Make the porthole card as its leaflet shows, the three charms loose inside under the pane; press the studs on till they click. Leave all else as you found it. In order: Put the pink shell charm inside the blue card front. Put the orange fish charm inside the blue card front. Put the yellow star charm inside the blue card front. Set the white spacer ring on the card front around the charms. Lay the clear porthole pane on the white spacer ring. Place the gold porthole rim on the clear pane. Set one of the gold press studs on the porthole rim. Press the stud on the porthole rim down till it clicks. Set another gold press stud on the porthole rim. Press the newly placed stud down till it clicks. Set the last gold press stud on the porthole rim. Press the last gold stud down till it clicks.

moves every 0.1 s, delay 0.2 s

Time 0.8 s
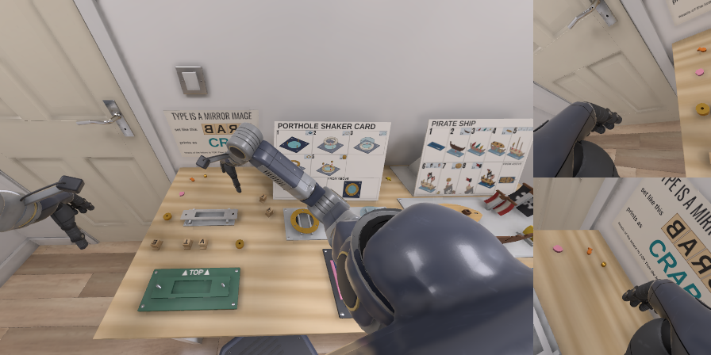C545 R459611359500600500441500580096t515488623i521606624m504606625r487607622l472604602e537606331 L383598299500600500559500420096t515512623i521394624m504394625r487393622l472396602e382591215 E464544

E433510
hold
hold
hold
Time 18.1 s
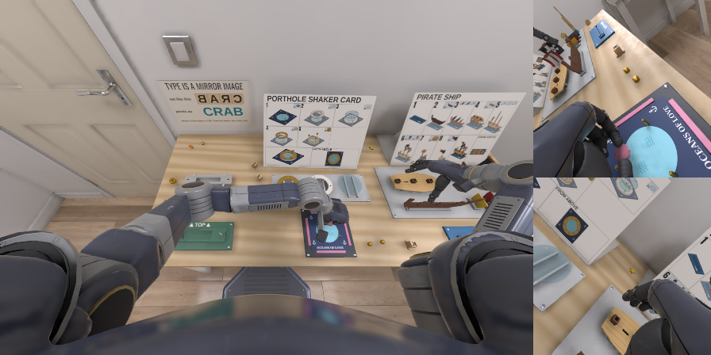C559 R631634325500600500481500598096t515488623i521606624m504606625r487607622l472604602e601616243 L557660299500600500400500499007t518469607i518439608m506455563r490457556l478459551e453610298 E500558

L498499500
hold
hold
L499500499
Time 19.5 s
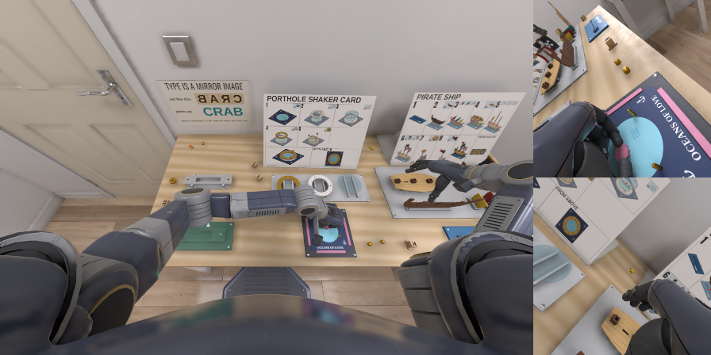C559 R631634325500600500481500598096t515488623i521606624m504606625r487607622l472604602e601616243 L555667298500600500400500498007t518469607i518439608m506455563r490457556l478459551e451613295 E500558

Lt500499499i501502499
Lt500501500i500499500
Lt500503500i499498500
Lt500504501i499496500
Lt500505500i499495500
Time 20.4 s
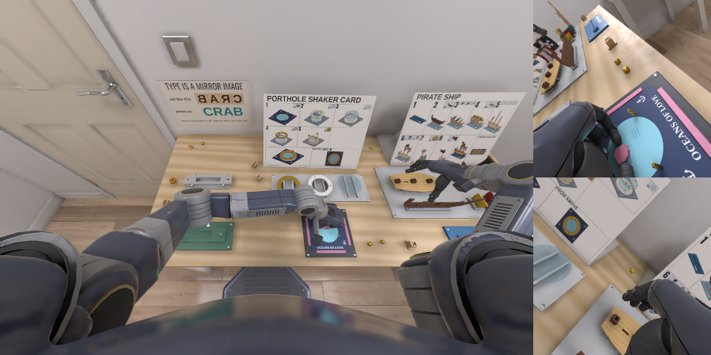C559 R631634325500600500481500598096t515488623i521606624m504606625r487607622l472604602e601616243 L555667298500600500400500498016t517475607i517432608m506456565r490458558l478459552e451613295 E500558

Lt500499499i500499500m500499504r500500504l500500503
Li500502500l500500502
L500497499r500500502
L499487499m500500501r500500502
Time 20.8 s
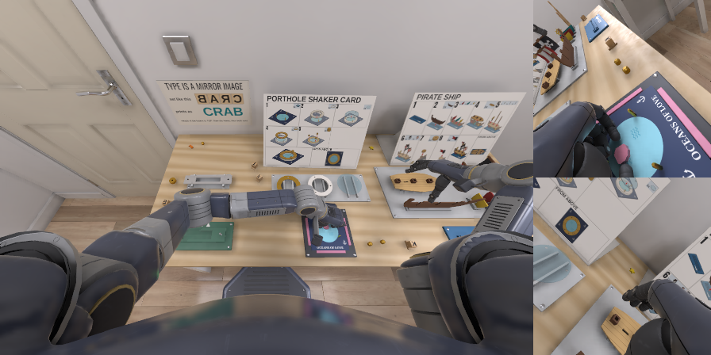C559 R631634325500600500481500598096t515488623i521606624m504606625r487607622l472604602e601616243 L555667298500600500400500498018t517475607i517429608m506457573r490459563l478460557e451613295 E500558

L496477502500499500500i500501500l501500501
L480475512500495500500r500501501
L463480523500492500500e468499500
L453486529500489500500l500500501e461501495
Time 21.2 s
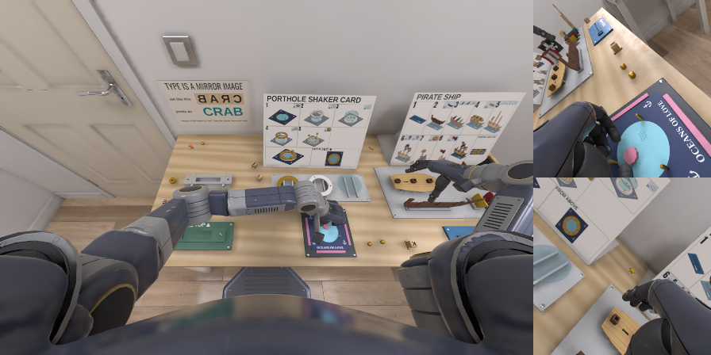C559 R631634325500600500481500598096t515488623i521606624m504606625r487607622l472604602e601616243 L553661299500600500400500497016t517475606i517431608m506456574r490459565l479461559e450613296 E500558

L449490531500488501500
L448492532500487501500
L448493532500485501500
L448493532500484501500e467502483
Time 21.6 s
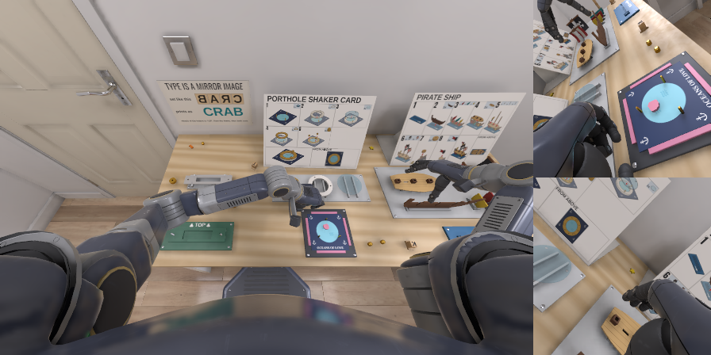C559 R631634325500600500481500598096t515488623i521606624m504606625r487607622l472604602e601616243 L533655312501600500402501480016t517475606i517431608m506456574r490460566l479461560e434614293 E500558

L448493533500484500500e470499484
L448493533500484500500
L449493532499483501500
L449493532499482501500
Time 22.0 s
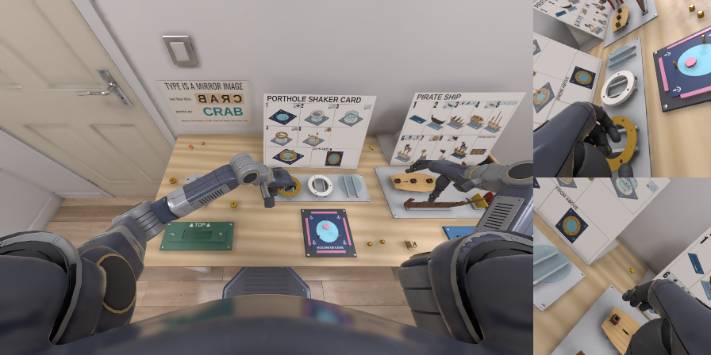C559 R631634325500600500481500598096t515488623i521606624m504606625r487607622l472604602e601616243 L510651327501600500410501457016t517475606i517431608m506456574r490460566l479461560e419615284 E500558

L448493533500482501500
L448495533500482500500e485496490
L448497533500482500500e486495492
L448500532501482501500e489496493
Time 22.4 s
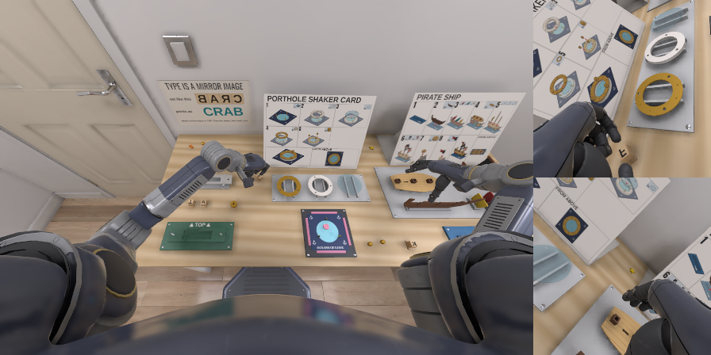C559 R631634325500600500481500598096t515488623i521606624m504606625r487607622l472604602e601616243 L488649342500600499425500434016t517475606i517431608m506456574r490460566l479461560e411615277 E500558

L448503532501482501500
L449504533500482500500
L449505533500482500500
L449506532501483501500e494493505
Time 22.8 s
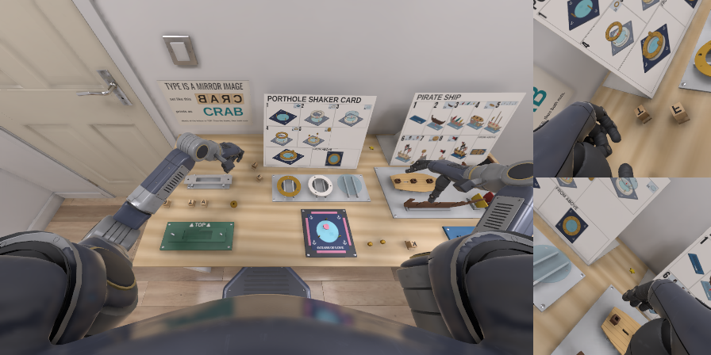C559 R631634325500600500481500598096t515488623i521606624m504606625r487607622l472604602e601616243 L465649357500600500446500416016t517475606i517431608m506456574r490460566l479461560e406614273 E500558

L449506532501484501500e494491508
L448505532501484500500e497490511
L449506532500485500500e498489513
L449506532501486501500e499487517
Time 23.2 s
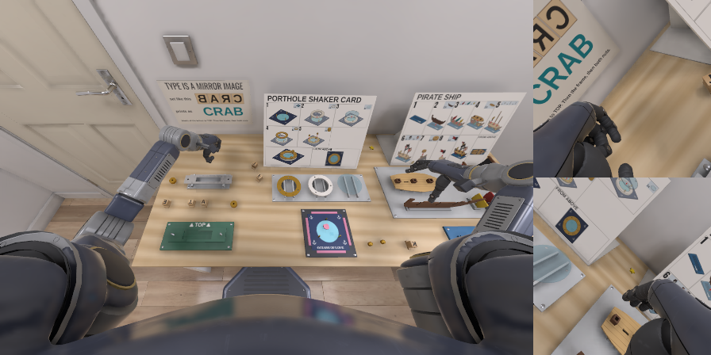C559 R631634325500600500481500598096t515488623i521606624m504606625r487607622l472604602e601616243 L442652372500600499470500405016t517475606i517431608m506456574r490460566l479461560e403610275 E500558

L450505532501487501500
L451506531501488500500
L456507529501490500500
L466509522501493501500
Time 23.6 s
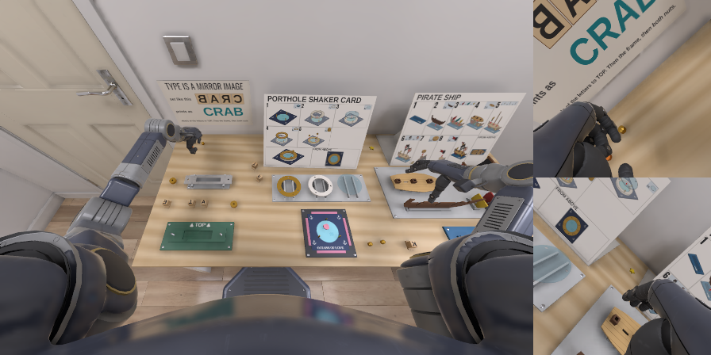C559 R631634325500600500481500598096t515488623i521606624m504606625r487607622l472604602e601616243 L419655386500600499491499400016t517475606i517431608m506456574r490460566l479461560e403605282 E500558

L478511513501496501500
L490507506
hold
hold
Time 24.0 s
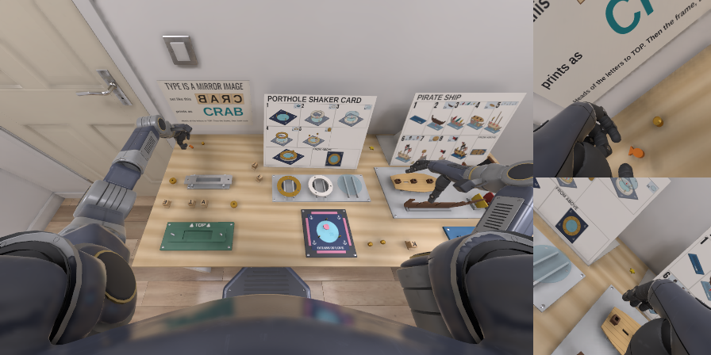C559 R631634325500600500481500598096t515488623i521606624m504606625r487607622l472604602e601616243 L406659394500600499500499400016t517475606i517431608m506456574r490460566l479461560e406600291 E500558

L500500498500499500500
hold
L500500499500500500500
hold
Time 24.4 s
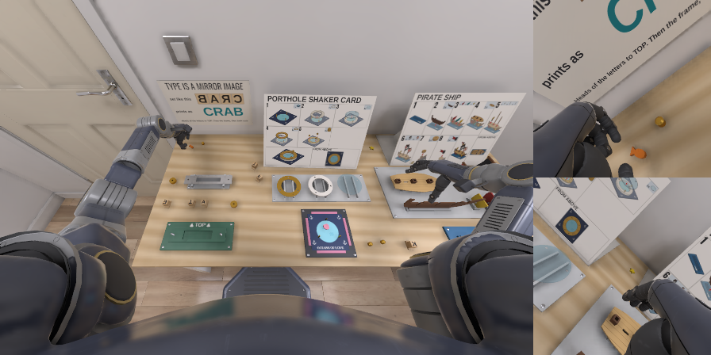C559 R631634325500600500481500598096t515488623i521606624m504606625r487607622l472604602e601616243 L406659395500600500501500400016t517475606i517431608m506456574r490460566l479461560e406599291 E500558

L501500499500502500500
L503506501500508500500
L504512502500515500500
L504517502500518500500
L503518502500517500500
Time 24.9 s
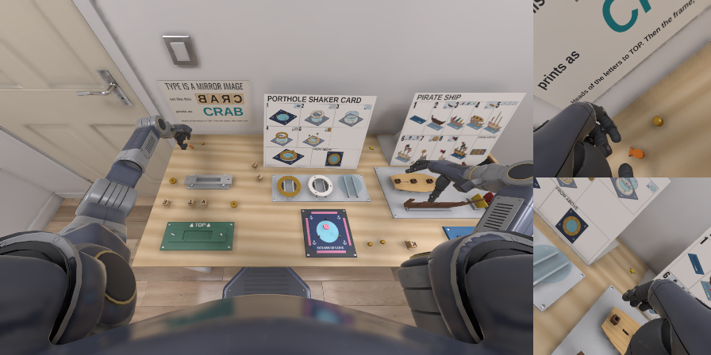C559 R631634325500600500481500598096t515488623i521606624m504606625r487607622l472604602e601616243 L406661395500600500496500400016t517475606i517431608m506456574r490460566l479461560e408599292 E500558

L502516501501511500500
L501512499
L500506498
hold
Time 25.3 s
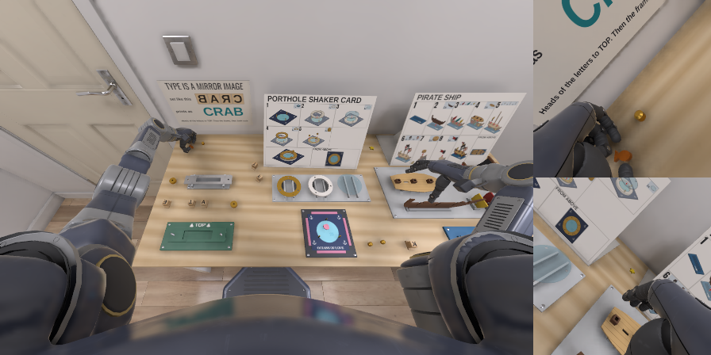C559 R631634325500600500481500598096t515488623i521606624m504606625r487607622l472604602e601616242 L408669396500600500473500404016t517475606i517431608m506456574r490460566l479461560e415596300 E500558

hold
hold
Lt501496501i501504501
hold
Li500504501
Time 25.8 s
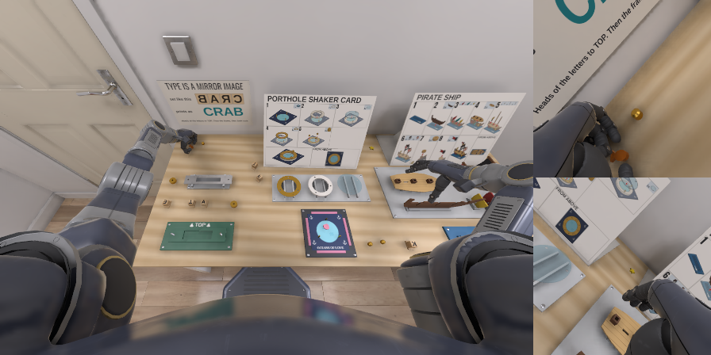C559 R631634325500600500481500598096t515488623i521606624m504606625r487607622l472604602e601616243 L408670397500600501473501404016t517475606i517432607m506456574r490460566l479461560e416595301 E500558

Lt500497500i500505500
Li500505500
Lt500498500
Lt500497500i500504501
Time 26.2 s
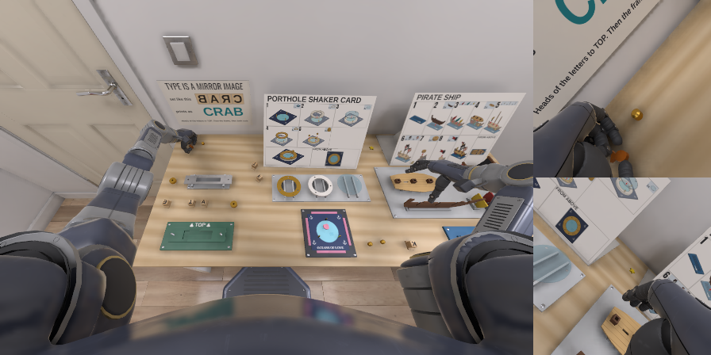C559 R631634325500600500481500598096t515488623i521606624m504606625r487607622l472604602e601616243 L408670397500600501473501404010t517471607i518436608m506456574r490460566l479461560e416595301 E500558

Lt500497500i500504501
Lt500496500i500504501
Lt500496500i500505500
Lt500500499i500501499
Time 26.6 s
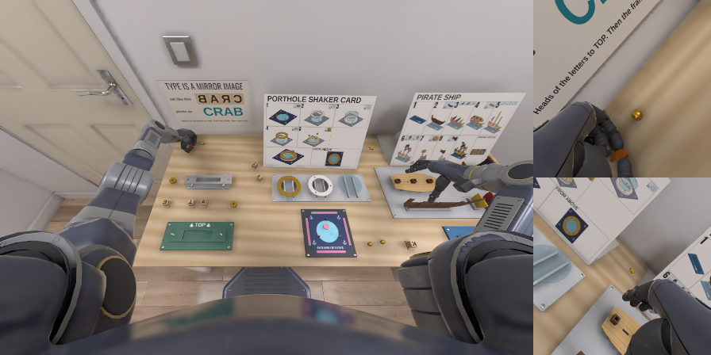C559 R631634325500600500481500598096t515488623i521606624m504606625r487607622l472604602e601616243 L408670397500600501473501404004t517468607i518441608m506456574r490460566l479461560e416595301 E500558

Lt501498498i501503498m500500499r500500499l500500499
Lt501496497i501505497m500500497r500500497l500500497
Lt501495497l501500497
L499500497t500495498i501506498m500500497r500500497
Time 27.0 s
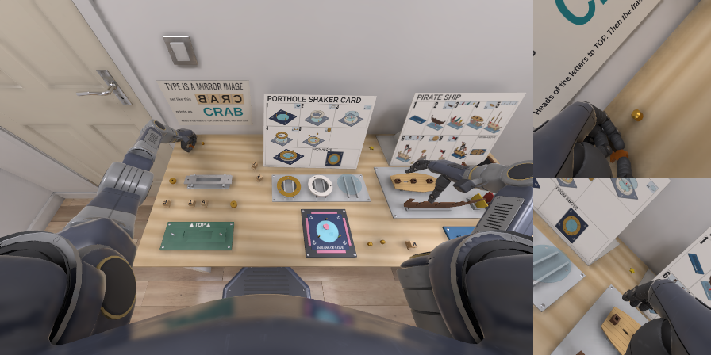C559 R631634325500600500481500598096t515488623i521606624m504606625r487607622l472604602e601616243 L408670397500600501473501404003t517467606i518442607m506456574r490460566l479461560e416595301 E500558

L499497497m500500497r500500497l501499498
L499488497i501507497m500500497l500500498
L500476498t500494497i501507496m500500497r500500497l500500498
L506473493500501500500m500500497r500500497l500500498
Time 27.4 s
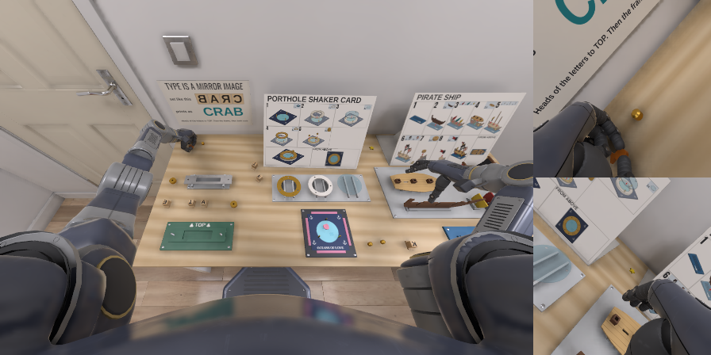C559 R631634325500600500481500598096t515488623i521606624m504606625r487607622l472604602e601616243 L408669397500600500473500404002t518466606i519443608m506456570r490460562l479460556e416596300 E500558

L519478485e480510478
L528483479m500500497r500499498l500499498
L536486474499502500500
L544489469
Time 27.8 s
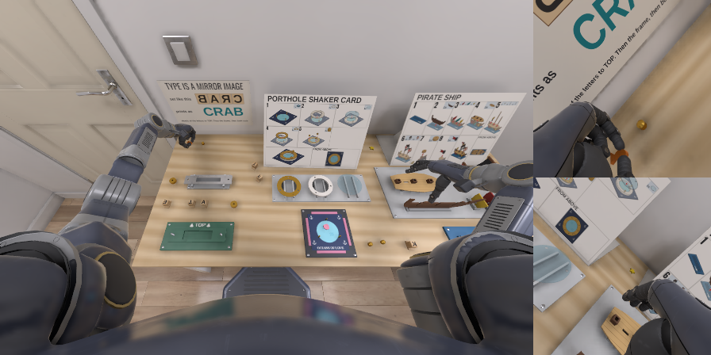C559 R631634325500600500481500598096t515488623i521606624m504606625r487607622l472604602e601616243 L412660394500600500472500404002t518466606i518443608m506456567r491460559l479460554e408599292 E500558

L549491465500502499500m500499498r499499499l500499498
L551492464500502499500e500518478
L551492464500503500500e503515483
L550492464t499494498r500499499e507515486
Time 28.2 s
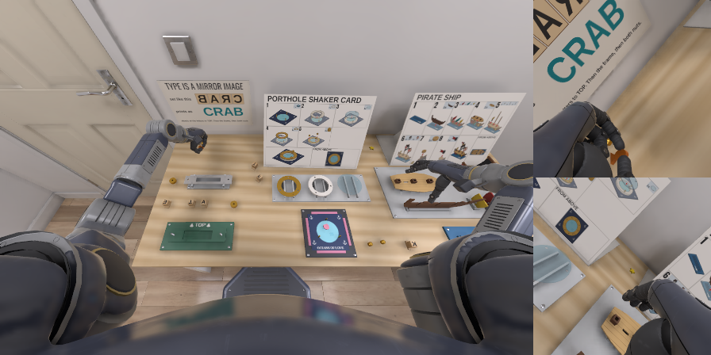C559 R631634325500600500481500598096t515488623i521606624m504606625r487607622l472604602e601616243 L430655381500600500470500405002t518466606i518443608m507456564r490459558l479459552e404608280 E500558

L550492464499502499500e510514489
L550493464499503499500e512513492
L550493465500503500500e514511495
L550493465500503500500e515510498
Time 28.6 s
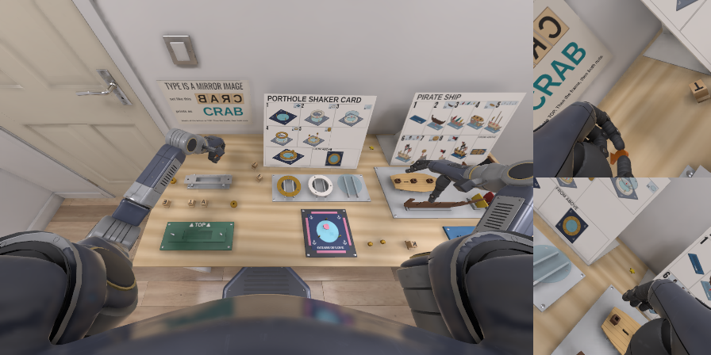C559 R631634325500600500481500598096t515488623i521606624m504606625r487607622l472604602e601616243 L453651365500600500467500406002t517466606i518443608m506455563r490458556l478458551e407614273 E500558

L551494464499503500500e516510500
L550496464499503500500e518509502
L550499464500503500500e519508503
L550502464500503500500e520508504
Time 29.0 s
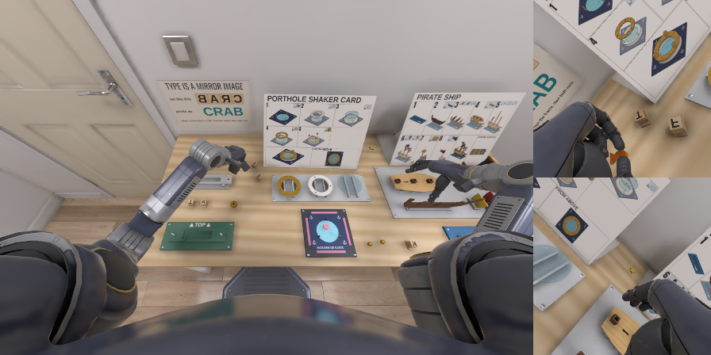C559 R631634325500600500481500598096t515488623i521606624m504606625r487607622l472604602e601616243 L476648350500600500463500407002t517466607i518443608m506455563r490458556l478458551e413620271 E500558

L550504464500503500500e522507506
L550505464500503500500e524506507
L549507464e526504509
L549507464500502499500e527502512
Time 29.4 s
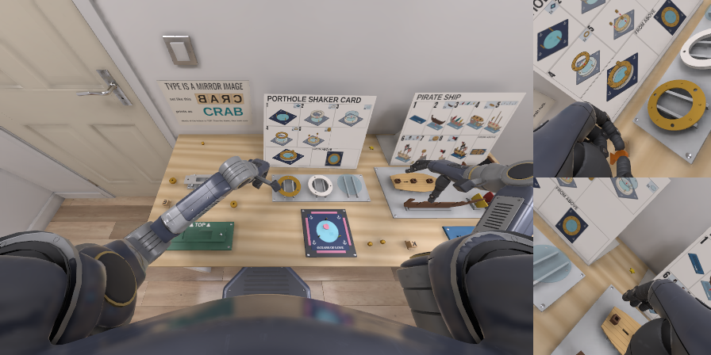C559 R631634325500600500481500598096t515488623i521606624m504606625r487607622l472604602e601616243 L498649334500600500459500409002t517466607i518443608m506455563r490458556l478458551e423623273 E500558

L549507464500503499500e530500515
L549507464500503500500e534498516
L549507464500502500500e538495516
L550507464500502499500e541493515
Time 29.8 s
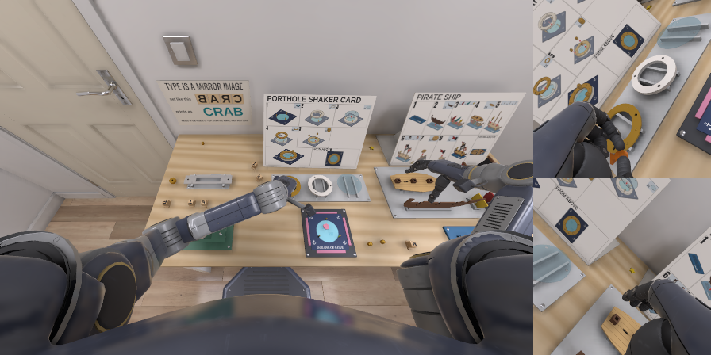C559 R631634325500600500481500598096t515488623i521606624m504606625r487607622l472604602e601616243 L521652318500600500455500411002t517466607i518443608m506455563r490458556l478458551e435624278 E500558

L550507464500502499500e544491512
L549507463500503499500e547489508
L544512467
L536519473
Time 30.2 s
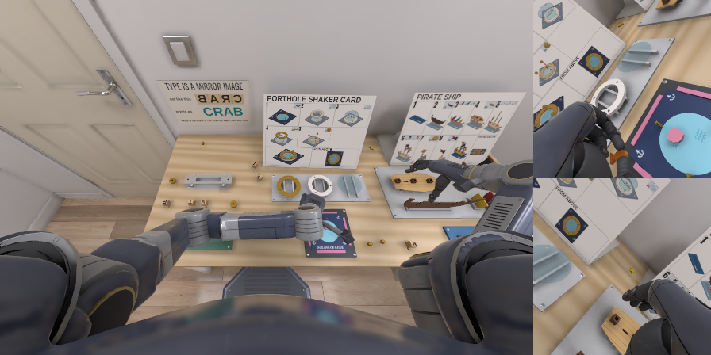C559 R631634325500600500481500598096t515488623i521606624m504606625r487607622l472604602e601616243 L543656303499600500453500412002t517466607i518443608m506455563r490458556l478458551e453621285 E500558

L522522482500501499500
L508521492
L500515498
hold
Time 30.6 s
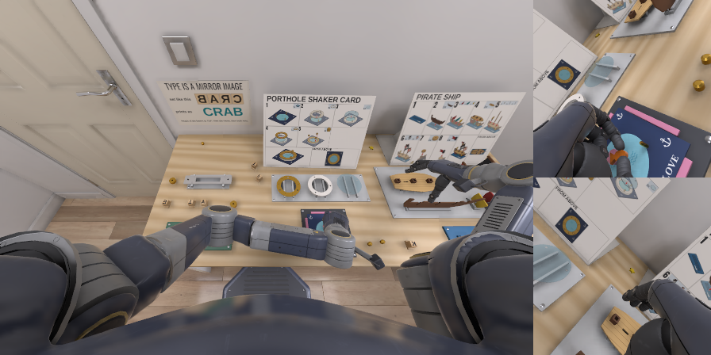C559 R631634325500600500481500598096t515488623i521606624m504606625r487607622l472604602e600616243 L559664292499600500451500413002t517466607i518443608m506455563r490458556l478458551e468619284 E500558

hold
L499500500
hold
hold
